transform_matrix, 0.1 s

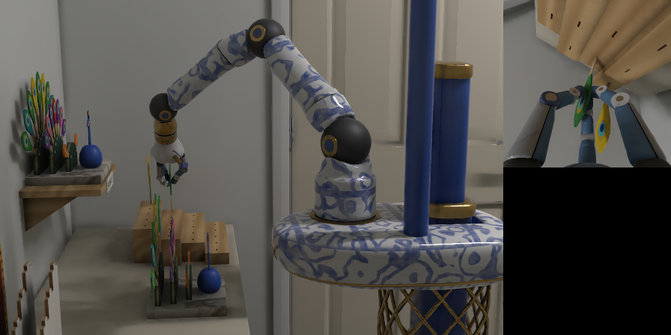R 474 -419 945, -1 -50 -87, 100 0 -1, 4, tips 0 -12 147, 8 5 147, -7 5 148. Base. Camera 385 1615 1394, -7 -98 -20, -100 7 -1
matrix: -0.008 1.000 -0.007 0.474 0.867 0.003 -0.498 -0.419 -0.498 -0.010 -0.867 0.945; gripper: 0.004; thumb: 0.000 -0.012 0.147; index: 0.008 0.005 0.147; middle: -0.007 0.005 0.148
base: 0.000 0.000 0.000

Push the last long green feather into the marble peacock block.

matrix: -0.008 1.000 -0.007 0.474 0.868 0.003 -0.497 -0.418 -0.497 -0.010 -0.868 0.961; gripper: 0.010; thumb: 0.000 0.012 0.131; index: -0.020 -0.012 0.122; middle: 0.020 -0.012 0.123
